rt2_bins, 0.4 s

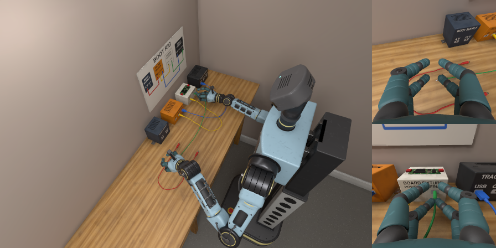R 609 -322 877, 99 0 -14, 0 -100 0, 15, tips 19 -16 132, 19 15 131, -19 9 132, -19 -4 131. L 502 231 953, 76 -21 -61, -26 -97 0, 15, tips 19 16 131, 19 -15 131, -19 -16 131, -19 16 131. Base. Camera 103 587 1945, 34 -48 -80, -87 -48 -8

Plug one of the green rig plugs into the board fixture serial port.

0 128 128 128 128 128 128 220 128 128 128 128 128 128 128 142 129 128 100 135 128 128 128 128 128 128 220 128 128 128 128 128 128 128 128 128 128 128 128 128 128 128
